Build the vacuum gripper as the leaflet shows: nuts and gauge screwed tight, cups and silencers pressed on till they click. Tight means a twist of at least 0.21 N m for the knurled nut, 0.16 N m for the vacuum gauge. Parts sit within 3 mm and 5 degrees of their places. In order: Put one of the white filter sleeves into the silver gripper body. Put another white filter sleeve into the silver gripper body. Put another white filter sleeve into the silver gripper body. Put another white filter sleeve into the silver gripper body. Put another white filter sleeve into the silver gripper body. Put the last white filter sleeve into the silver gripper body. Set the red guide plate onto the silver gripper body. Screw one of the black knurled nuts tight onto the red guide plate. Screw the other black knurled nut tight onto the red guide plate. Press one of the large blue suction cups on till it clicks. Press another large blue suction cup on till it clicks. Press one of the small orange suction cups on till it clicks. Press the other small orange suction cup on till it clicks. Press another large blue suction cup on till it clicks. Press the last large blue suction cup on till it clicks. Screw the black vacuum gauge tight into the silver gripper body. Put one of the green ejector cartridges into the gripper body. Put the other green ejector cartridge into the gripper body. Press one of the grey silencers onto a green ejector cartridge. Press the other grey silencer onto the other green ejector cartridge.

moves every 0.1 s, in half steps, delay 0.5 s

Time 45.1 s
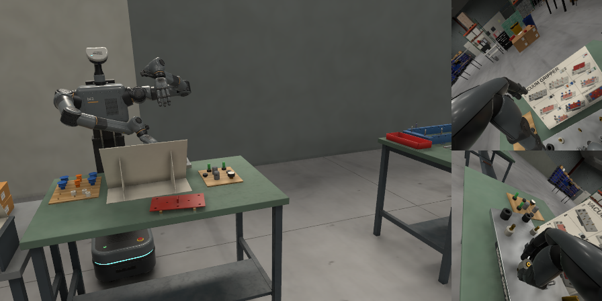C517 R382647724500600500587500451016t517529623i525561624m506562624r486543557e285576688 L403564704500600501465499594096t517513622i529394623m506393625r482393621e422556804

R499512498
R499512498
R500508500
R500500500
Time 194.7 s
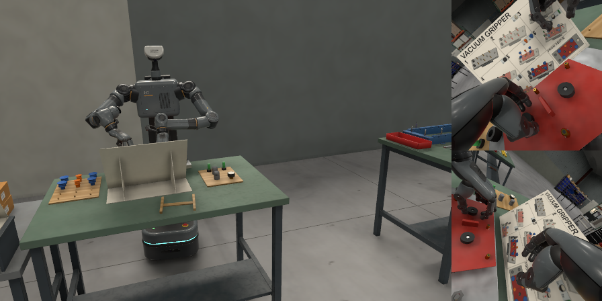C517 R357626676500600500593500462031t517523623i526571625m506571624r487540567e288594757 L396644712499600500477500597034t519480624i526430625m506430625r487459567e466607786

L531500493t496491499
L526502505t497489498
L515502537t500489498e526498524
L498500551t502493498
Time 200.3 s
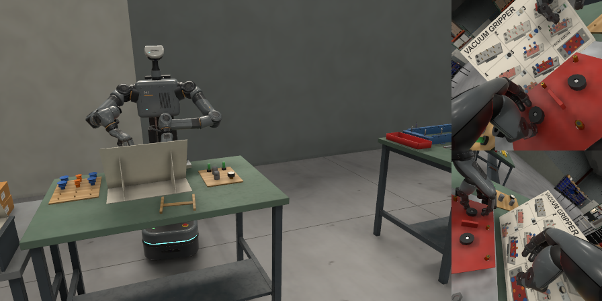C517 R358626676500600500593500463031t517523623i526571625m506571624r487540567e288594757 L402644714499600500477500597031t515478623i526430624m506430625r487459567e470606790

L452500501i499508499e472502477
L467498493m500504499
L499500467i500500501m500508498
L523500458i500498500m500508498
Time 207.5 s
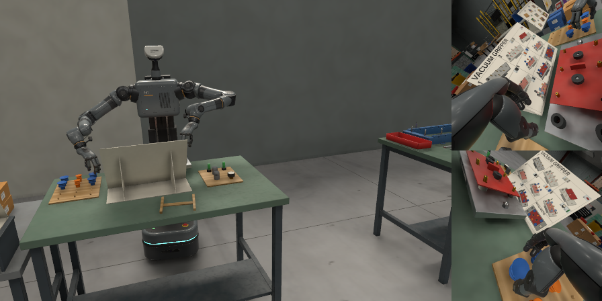C517 R301655692501600500580499440060t516509623i527585625m506585624r487540567e262599791 L439626706500600500547500588038t517480624i526426625m506426625r487459566e497573805

L519508494
hold
L501500502
L499498502499500498500
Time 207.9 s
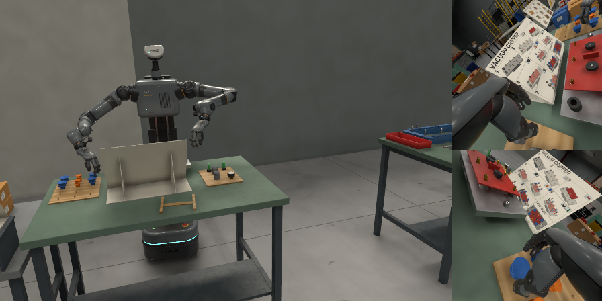C517 R301655692500600500580500440060t516509623i527585625m506585624r487540567e262599790 L452624703500600500546501589038t517480624i526426625m506426625r487459566e498569807

hold
L500500500
hold
hold
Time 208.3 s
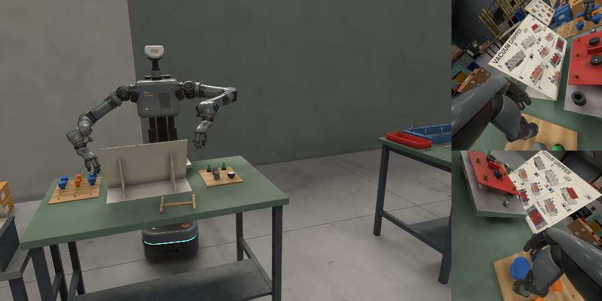C517 R301655692500600500580500440060t516509623i527585625m506585624r487540567e262600791 L455625703500600500546501589038t517480624i526426625m506426625r487459566e498570807

R502500499 L502500501
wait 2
R500502500
R500514500
R498526501501502502500
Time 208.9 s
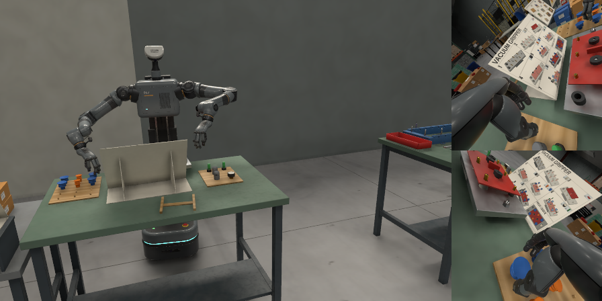C517 R301655692500600500580500440060t516509623i527585625m506585624r487540567e262600791 L455625703500600499546500589038t517480624i526426625m506426625r487459566e498569807

R498530501
R500526500
R500514500
hold
hold
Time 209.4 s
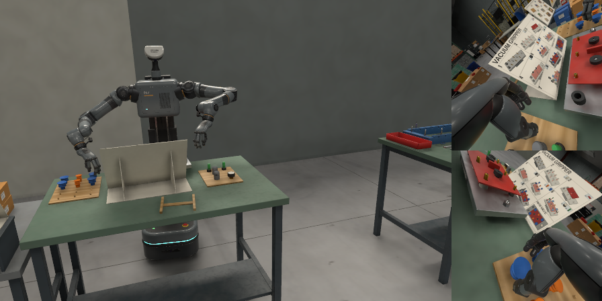C517 R302657692500600500580500440060t516509623i527585625m506585624r487540567e262601790 L455625703500600499546500589038t517480624i526426625m506426625r487459566e498569808

hold
Rt500507500i499494500m500494500
Rt500513500i499489500m500489500
Rt500513500i499488500m500488500
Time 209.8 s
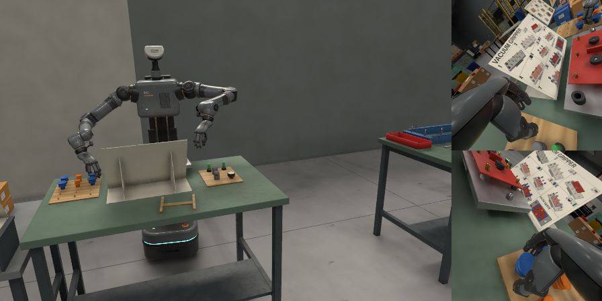C517 R301662692500600500580501440060t516509623i527585625m506585624r487540567e263602790 L455625703500600499546500589038t517480624i526426625m506426625r487459566e498569808

Rt500511500i499488500m500488500
Rt501501500i500499500m500499500
Rt501506499i500498499m500498499r500500498
Rt502514497i500496499m500496498r500500497
Rt501517496i499492498m500493497
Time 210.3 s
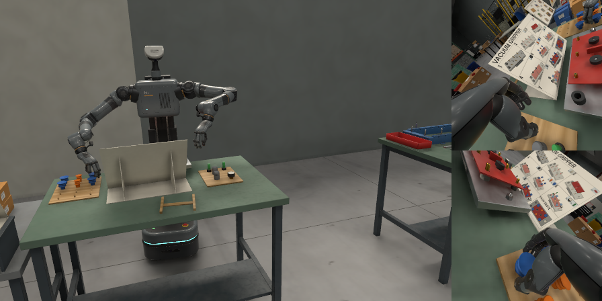C517 R301662692499600500580501440040t516519623i526576625m506576625r487540567e263602790 L455625703500600499546500589038t517480624i526426625m506426625r487459566e498569808

Rt501515497m500493498r500500497
Rt501516496i499490498m500491497r500500497
Rm500491498
Rr500500497
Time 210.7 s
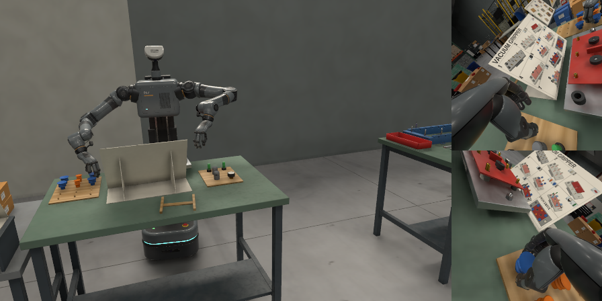C517 R301662692499600500580501440036t517521623i526573625m506573624r487540566e263602790 L455625703500600499546500589038t517480624i526426625m506426625r487459566e498569808

R500500500
R500490500
R501470502r500501497
R514450506
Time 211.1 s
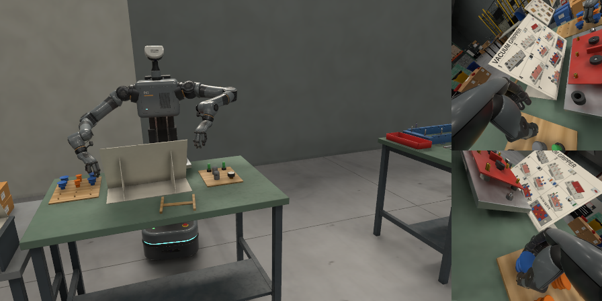C517 R301662692499600500580501440033t517523623i526572624m506572624r487540561e263602790 L455625703500600499546500589038t517480624i526426625m506426625r487459566e498569808

R535440515
R559442523500502500500
R579452529500504500500r500501499
R590462532500504500500
R590464532500504500500
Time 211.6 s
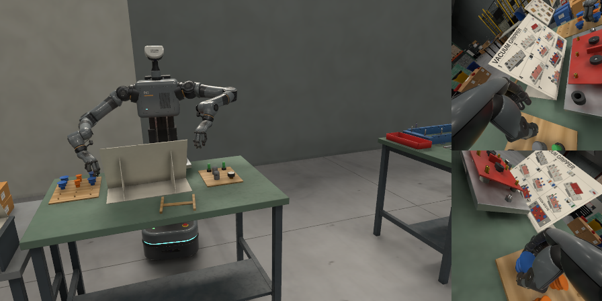C517 R302657692499600500580500440033t517522623i526572624m506572624r487541558e262600791 L455625703500600499546500589038t517480624i526426625m506426625r487459566e498569808

R593464534501504498500
R591466534501504498500
R591466534
R593468534500504500500
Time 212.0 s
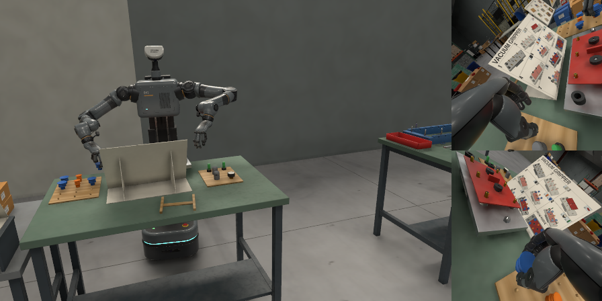C517 R313647696499600500579501438033t517522623i526572624m506572624r487542557e260599792 L455625703500600499546500589038t517480624i526426625m506426625r487459566e498569808

R595474535499504498500
R595480535499504498500
R595488535500504500500
R597492534500504500500
